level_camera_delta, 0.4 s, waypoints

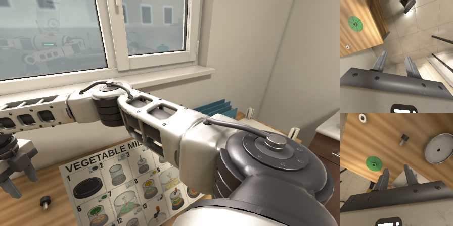R -405 391 285, 0 100 0, 14 0 99, 41. L -392 237 -166, 0 100 0, 4 0 -100, 49. Base. Head -62 29. Camera 1375, 0 49 87, 100 0 0

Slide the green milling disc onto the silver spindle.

R503562424500498500500 L500500500 B500500500
